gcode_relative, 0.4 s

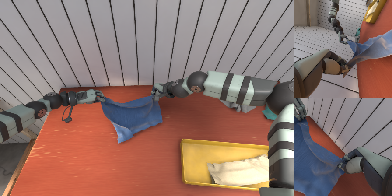R 572 -58 1002, 0 30 -95, 97 25 8, 0, tips 12 38 103, 19 43 106, 3 38 106, -11 38 102. L 577 192 996, 44 -50 -75, 1 84 -55, 0, tips 14 -33 105, 18 -45 106, 3 -39 105, -11 -39 103. Base. Head -3 50. Camera 132 -3 1531, 64 -3 -77, -5 -100 0

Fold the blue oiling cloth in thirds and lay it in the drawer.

T1 G91 G1 X-16.9 Y-0.4 Z50.3 A1.9 B-0.9 C0.1 S0.0
T2 G91 G1 X-19.7 Y1.6 Z52.2 A-2.3 B-8.2 C-5.7 S0.0
